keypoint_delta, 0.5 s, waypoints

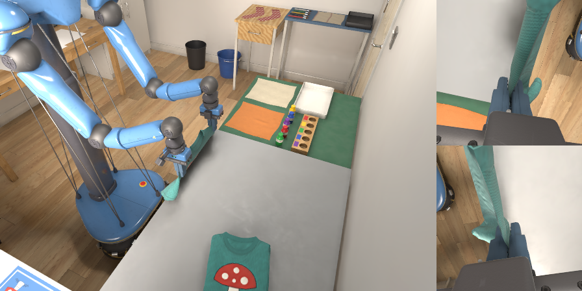R -141 845 752, 6 100 -3, 92 -7 -40, 6. L -20 846 1030, 6 100 -3, -91 7 40, 7. Base. Camera 958, 0 68 73, 100 -1 0

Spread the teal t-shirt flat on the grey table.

R501501499506499499494500504 L501500500505500497494501502 B547502500
